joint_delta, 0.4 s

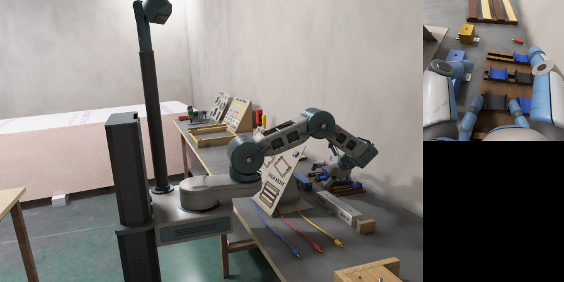R joints 10 -3 63 73 -64 27 71, 683 192 59, 4 80 -60, 80 -38 -46, 101, tips 0 -62 157, 93 0 158, 0 58 158, -41 0 157. Torso joints 572. Base. Camera -86 -982 597, 20 95 -25, 97 -22 -7

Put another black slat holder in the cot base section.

R500500500500500500500478i500500500m500488500r510500500
